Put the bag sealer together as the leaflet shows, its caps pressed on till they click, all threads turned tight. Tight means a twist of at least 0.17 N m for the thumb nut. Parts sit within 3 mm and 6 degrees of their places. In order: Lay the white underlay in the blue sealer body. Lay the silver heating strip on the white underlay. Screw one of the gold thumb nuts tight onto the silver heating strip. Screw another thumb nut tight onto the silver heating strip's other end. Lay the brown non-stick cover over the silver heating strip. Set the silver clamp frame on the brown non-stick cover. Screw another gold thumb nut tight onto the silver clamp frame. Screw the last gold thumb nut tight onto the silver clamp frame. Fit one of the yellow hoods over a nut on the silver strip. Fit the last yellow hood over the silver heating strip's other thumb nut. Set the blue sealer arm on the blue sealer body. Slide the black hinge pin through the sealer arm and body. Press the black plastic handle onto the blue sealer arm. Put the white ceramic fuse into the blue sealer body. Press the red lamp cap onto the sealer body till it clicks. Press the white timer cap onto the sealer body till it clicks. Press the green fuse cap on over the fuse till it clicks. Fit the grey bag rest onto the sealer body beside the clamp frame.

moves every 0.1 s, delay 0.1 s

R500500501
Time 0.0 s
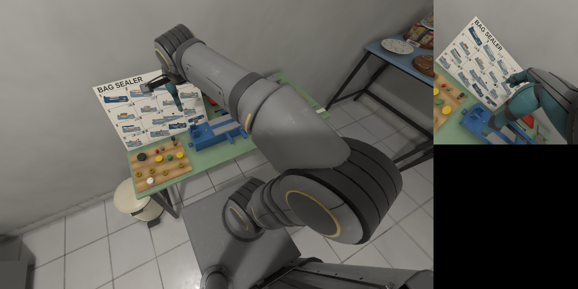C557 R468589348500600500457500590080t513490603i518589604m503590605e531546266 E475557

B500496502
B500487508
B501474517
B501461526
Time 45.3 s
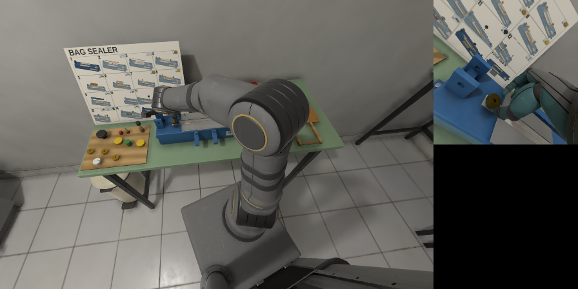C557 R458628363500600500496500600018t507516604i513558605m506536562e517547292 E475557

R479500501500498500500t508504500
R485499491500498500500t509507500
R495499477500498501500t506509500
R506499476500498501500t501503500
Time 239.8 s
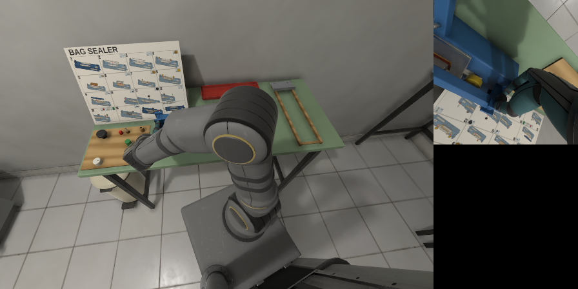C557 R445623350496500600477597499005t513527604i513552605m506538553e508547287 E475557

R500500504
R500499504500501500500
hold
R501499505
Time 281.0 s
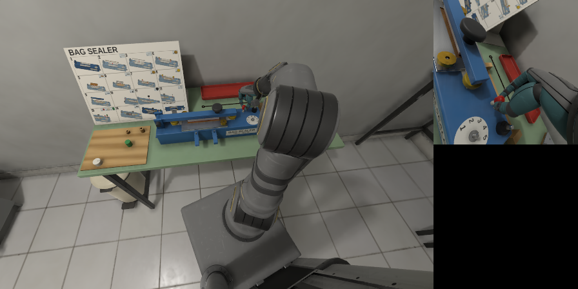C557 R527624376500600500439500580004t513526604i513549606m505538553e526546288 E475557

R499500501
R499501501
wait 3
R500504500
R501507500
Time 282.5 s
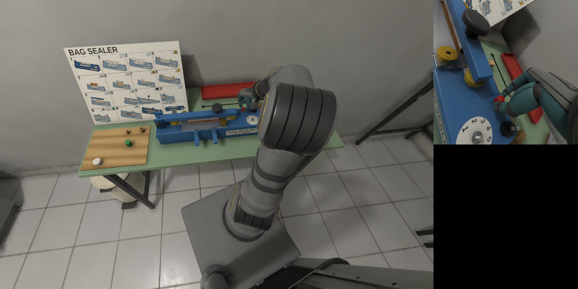C557 R526628376500600500439500580004t513526604i513549606m505538553e526546290 E475557

hold
hold
R500502500t501519493i503481492m500500501
R500503500t503529487i506472485
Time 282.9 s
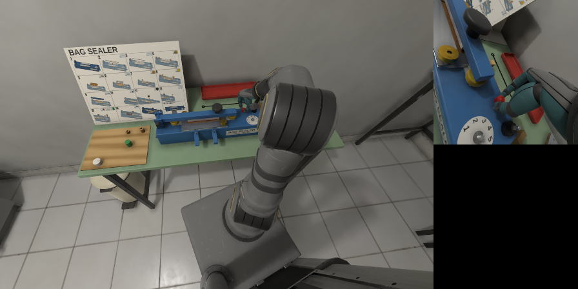C557 R526628376500600500439500580004t513526604i513549606m505538553e526546290 E475557

R500505500t504531485i505470483
R500505501i502470482m500500499
R500505501t509530485
R501506501
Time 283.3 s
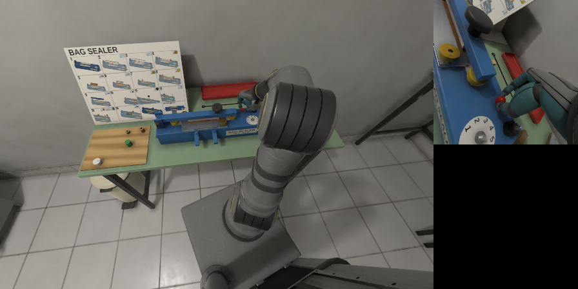C557 R526629376500600500439500580002t510528604i514548605m505538553e526546291 E475557

Ri506471483
hold
R500503501
R500501501
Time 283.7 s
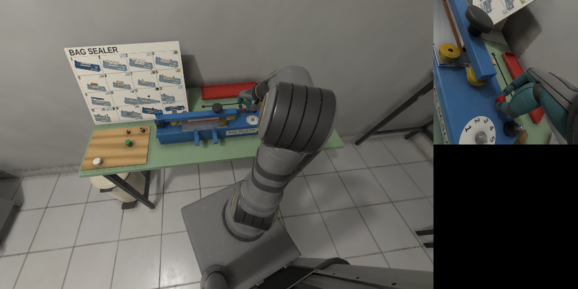C557 R526629377500600500439500580002t511527604i514548605m505538553e526546291 E475557

R500500501
R500499500
R500499500
hold
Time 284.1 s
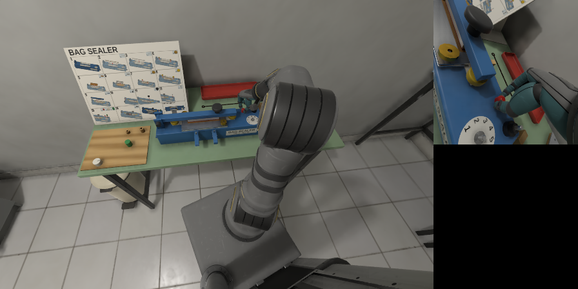C557 R526629376500600500439500580003t514527604i513548605m505538553e526546290 E475557

hold
Rt505537479i508465477
R500501501t505538477i509464475
R500503500
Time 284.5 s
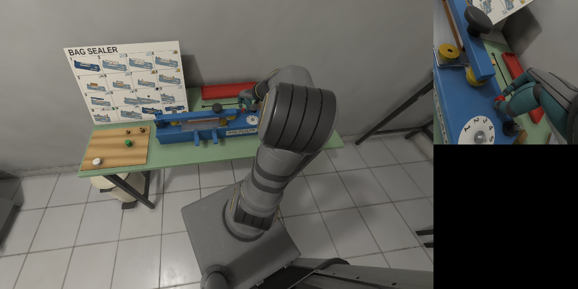C557 R526629376500600500439500580002t515528604i513548605m505538553e526546290 E475557

R500505500t505538477
R500507500
R500508500
hold
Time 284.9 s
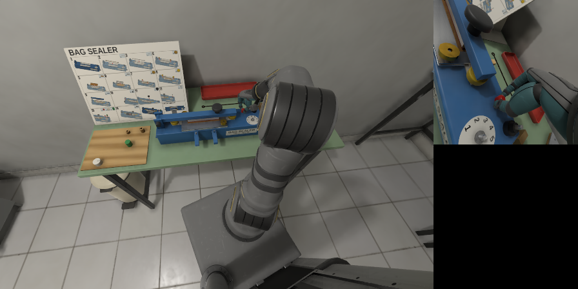C557 R527629377500600501440500580002t515528604i513548605m505538553e526546291 E475557

hold
R500505500t504538478i509463474
R500502500
R500501500
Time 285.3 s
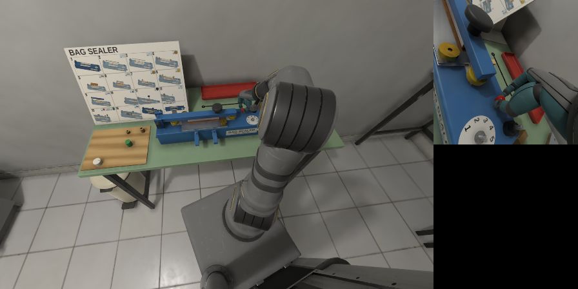C557 R527629377500600501440499580002t515528604i513548605m505538553e526546291 E475557

R500500500
hold
hold
Rt502530486i506470483
Rt500511497i502489496
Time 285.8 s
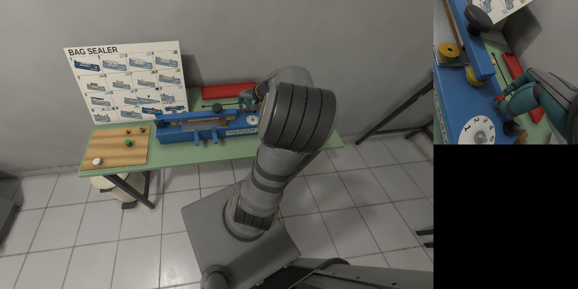C557 R527629376500600500440500580002t515528604i513548605m505538553e526546290 E475557

Rt500499500i500501500
Rt500499500i500501500
Rt500499500i500501500
Rt500498499i500502499
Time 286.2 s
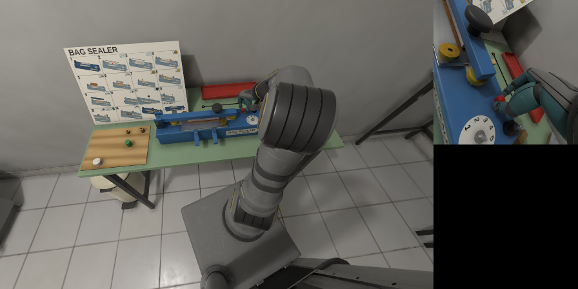C557 R527629376500600500439500580006t515525605i513550606m505538553e526546290 E475557

Rt500495499i500506499m500500501
Rt499493499i500509499m500501503
Rt498496500i499508500m500500504
Ri499504501m500499507
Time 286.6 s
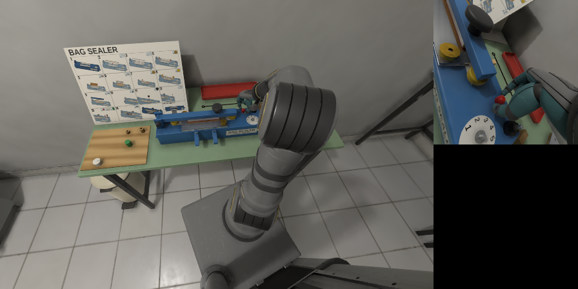C557 R527629376500600500439500580016t514519604i513559605m505538556e526546290 E475557

Rt499501501i500500501
Rm500498504
Ri500499500m500500503
hold
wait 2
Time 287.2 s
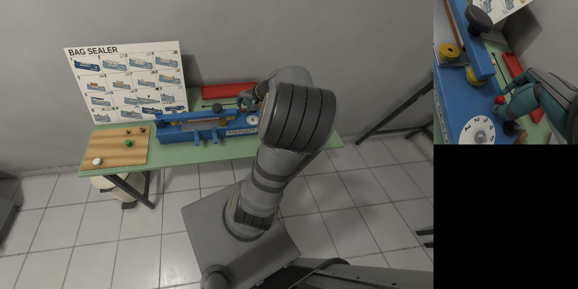C557 R527629376500600500439500580014t513521605i513559606m505537562e526546290 E475557

Ri500499500
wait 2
R500491500t500495500i500504499
R498480500500501500500t500489500i500511499
R490463497500503500500
R480454493500505500500i500507500
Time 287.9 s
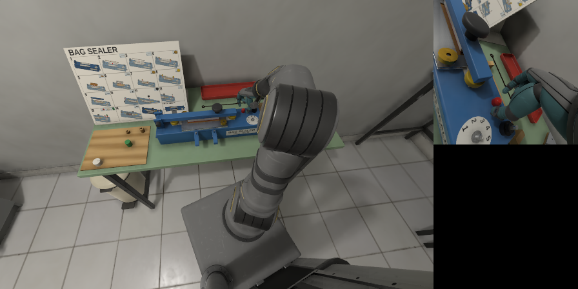C557 R526623376500600500440500580027t513513605i513567605m505537562e525546287 E475557

R467452488500507500500
R457458484499508500500i500500501e484498462
R448470482499508500500
R443481480499508500500
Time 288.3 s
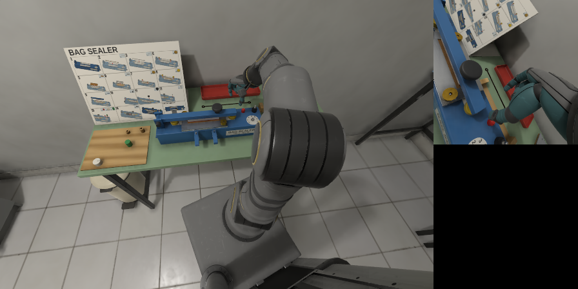C557 R512608371501600500448500585030t513510605i513569606m505537562e520545274 E475557

R439491479500508500500
R438497477500508501500
R438501477500508501500
R438502478500508501500
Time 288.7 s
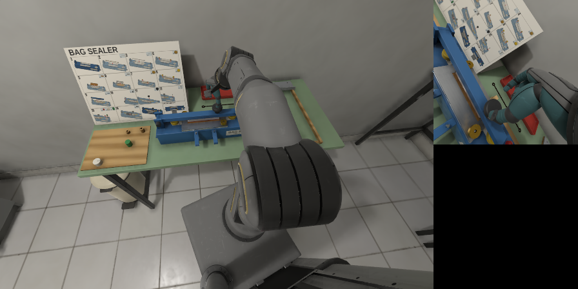C557 R488606362501600500457500590030t513510605i513569606m505537562e516546264 E475557

R438504478500508501500e484506485
R438505478500508500500e482506488
R439506478500508501500e480506491
R438506478500508501500e479506494
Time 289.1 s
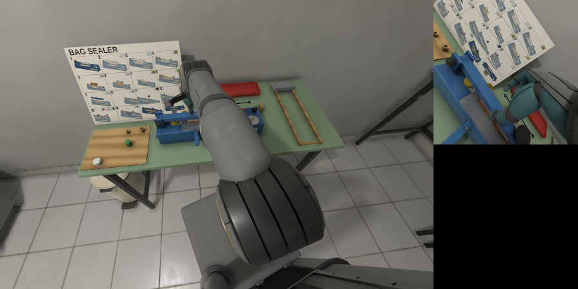C557 R467608354501600500466500594030t513510605i513569606m505537562e510548260 E475557

R438506478500508501500e476507496
R438506478500508500500e471509496
R438507478500508501500e467513496
R439509478500507501500e463517494
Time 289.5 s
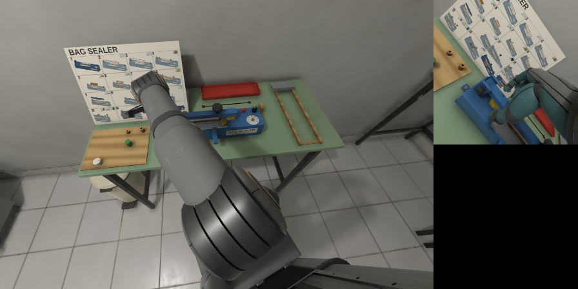C557 R448610347501600500475500597030t513510605i513569606m505537562e501551258 E475557

R439514478499507501500
R441518479499507500500
R442523479500508501500
R444526480500508501500
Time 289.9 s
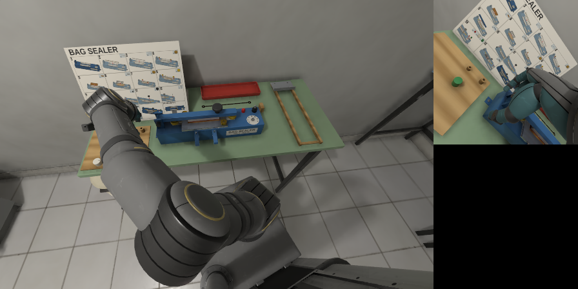C557 R427615339501600500484500599030t513510605i513569606m505537562e486560256 E475557

R445529480500508501500
R445530481500508501500
R445530481500507501500
R445529480500507501500
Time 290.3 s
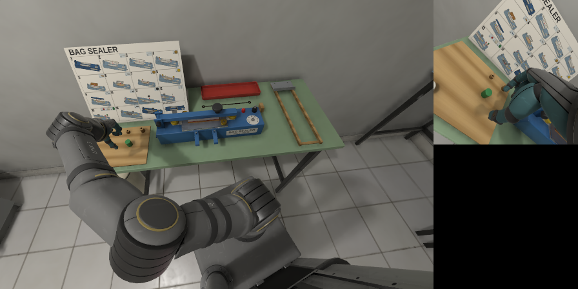C557 R408626332501600500494500600030t513510605i513569606m505537562e473573256 E475557

R446529481500507501500
R449527481500507501500
R459523485500506501500
R471516489500504501500
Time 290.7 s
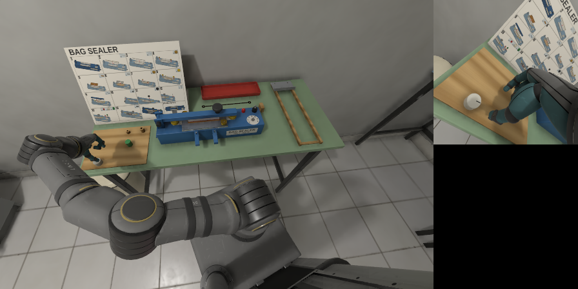C557 R390636325501600500503500600030t513510605i513569606m505537562e462588264 E475557

R484508495
hold
hold
R501499501499500500500
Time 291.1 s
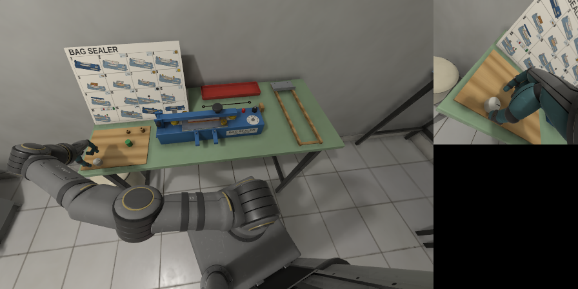C557 R386638324500600500504500600030t513510605i513569606m505537562e460592268 E475557

hold
hold
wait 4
R501498501
hold
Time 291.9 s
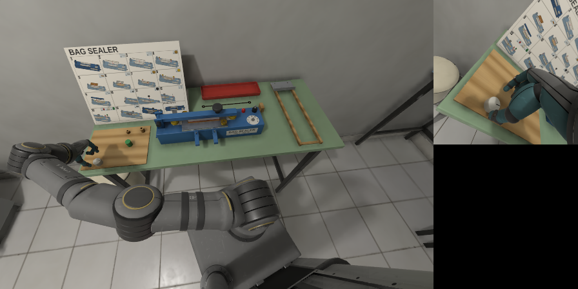C557 R386638324500600500504500600030t513510605i513569606m505537562e460592268 E475557

hold
hold
R502506499t500503500i500498500
R502513498t500505500i500495500
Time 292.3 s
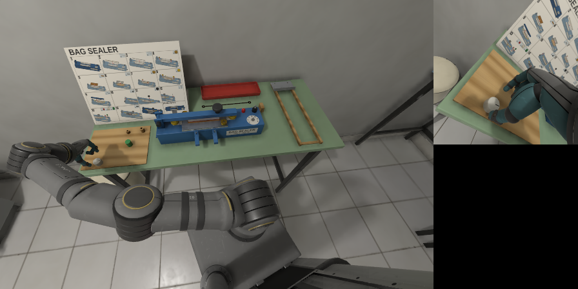C557 R386638324500600500504500600030t513510605i513568606m505537562e460592268 E475557

R502517498
R501515499t499505500i500495500
R501509500t499504500i500493500
Rt500504500i500493500
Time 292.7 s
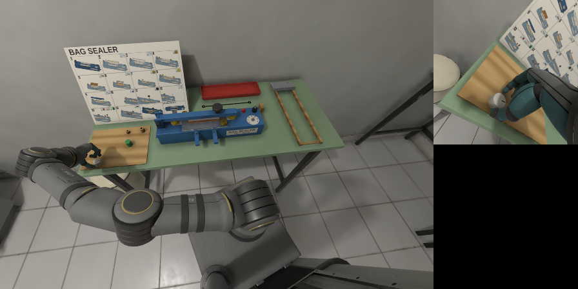C557 R386643323500600500504500600021t513516605i513562606m505537562e460594266 E475557

Rt500504500i500493500
Rt500505500i500493500
Rt500505500i500493500
Rt500503499i500495498
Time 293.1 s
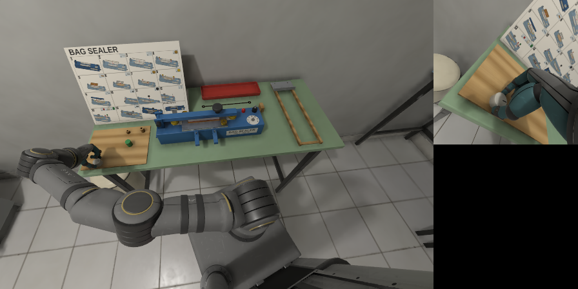C557 R386643323500600500504500600015t513519605i512556606m505537562e460594266 E475557

Rt501509498i502489497m500500498
R501499501t502516496i503484494m500500497
R503491501501499500500t502518495i503484494
R507481502501497500500t501519495i502483494m500500497
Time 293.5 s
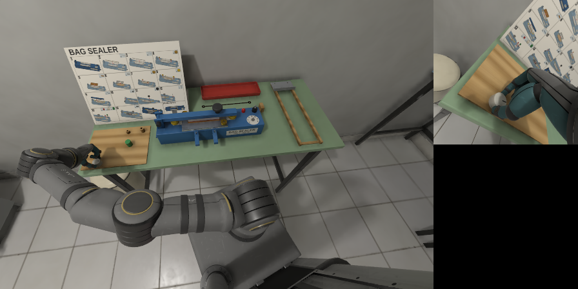C557 R387642323500600500504500600013t513519604i513554605m505537560e460594266 E475557

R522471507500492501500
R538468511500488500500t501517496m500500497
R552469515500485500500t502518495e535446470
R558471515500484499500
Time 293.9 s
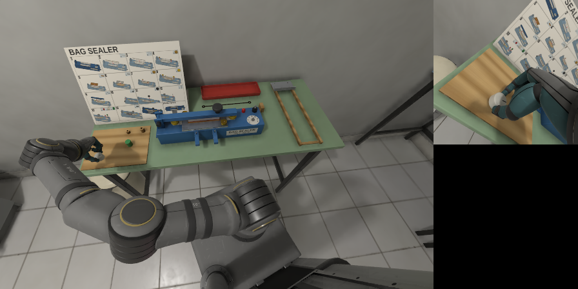C557 R399631327499600500490500599013t513519604i513554605m505537557e467581257 E475557

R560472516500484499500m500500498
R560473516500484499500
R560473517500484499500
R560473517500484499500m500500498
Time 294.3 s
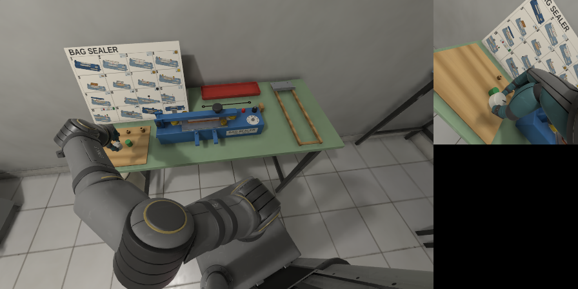C557 R420622332500600500470500595000t514532601i515541601m506537555e484563254 E475557

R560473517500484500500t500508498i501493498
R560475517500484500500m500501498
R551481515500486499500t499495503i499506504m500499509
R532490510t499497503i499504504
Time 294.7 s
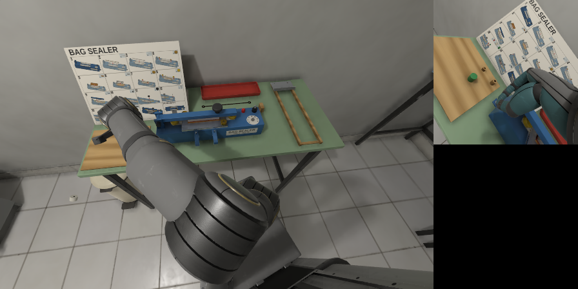C557 R439614337499600500453499588000t513531603i514544604m506536558e504550259 E475557

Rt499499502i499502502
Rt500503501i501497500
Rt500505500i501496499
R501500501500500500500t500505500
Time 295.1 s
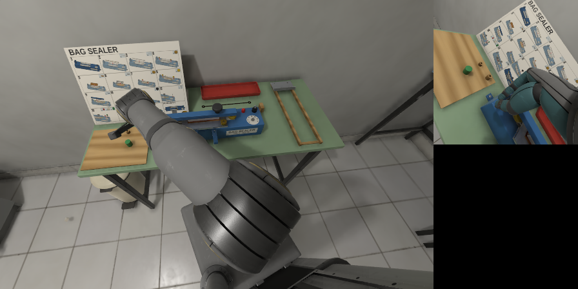C557 R440614338500600500452500588000t513532605i514543605m506536563e507549260 E475557

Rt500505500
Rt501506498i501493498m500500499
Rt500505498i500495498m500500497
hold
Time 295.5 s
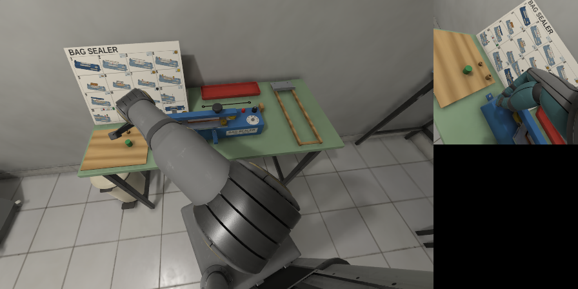C557 R441614338500600501452500588000t512534605i514542605m506536561e507549260 E475557

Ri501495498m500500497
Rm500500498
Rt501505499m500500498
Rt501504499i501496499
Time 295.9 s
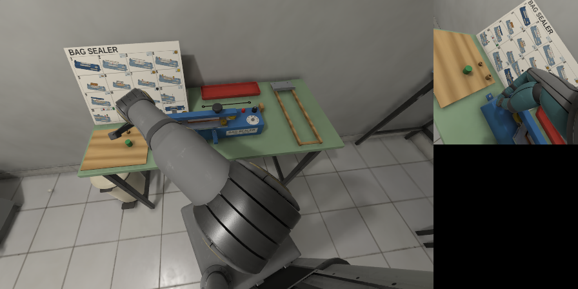C557 R440614338500600501452500588000t512534604i515542605m506536559e507549260 E475557

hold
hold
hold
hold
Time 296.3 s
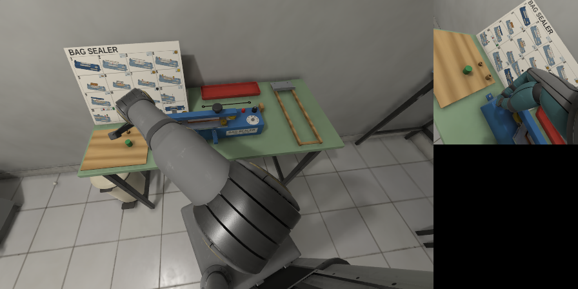C557 R440614338500600501452500588000t513534605i515542605m506536558e507549260 E475557

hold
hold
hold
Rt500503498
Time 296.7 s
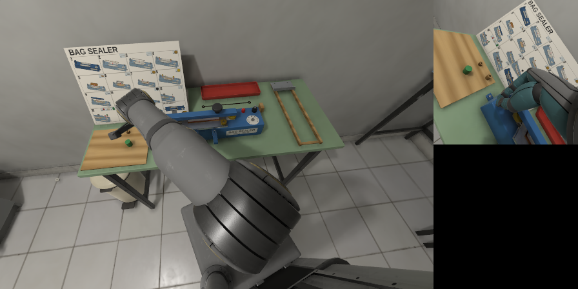C557 R440614338500600501452500588000t513533605i515542605m506536558e507549260 E475557

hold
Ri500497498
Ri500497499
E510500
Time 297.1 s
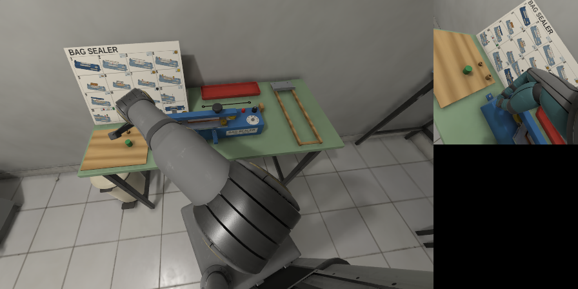C557 R440614338500600501452500588000t512533604i515542605m506536558e507549260 E475557

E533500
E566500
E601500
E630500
